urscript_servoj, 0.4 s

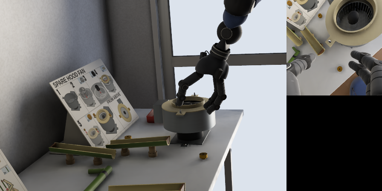R joints 133 39 -120 138 -65 -6 -43, 644 -161 969, 46 5 -89, -59 -73 -34, 89, tips 0 -61 176, 15 52 178, -15 50 178. Torso joints 540. Base. Camera 38 1237 1412, 48 -84 -26, -87 -48 -9
servoj([2.3204, 0.6871, -2.0922, 2.4022, -1.1394, -0.1114, -0.7589])
rq_move(106)
set_thumb([0.000, -0.061, 0.176])
set_index([0.015, 0.052, 0.178])
set_middle([-0.015, 0.050, 0.178])
set_torso([0.540])
set_base([0.000, 0.000, 0.0000])

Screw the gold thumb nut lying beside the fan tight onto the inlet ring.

servoj([2.2269, 0.5753, -2.1030, 2.3234, -1.0992, 0.0568, -1.0884])
rq_move(158)
set_thumb([0.000, -0.044, 0.177])
set_index([0.015, 0.033, 0.178])
set_middle([-0.015, 0.031, 0.178])
set_base([0.000, 0.000, -0.0001])
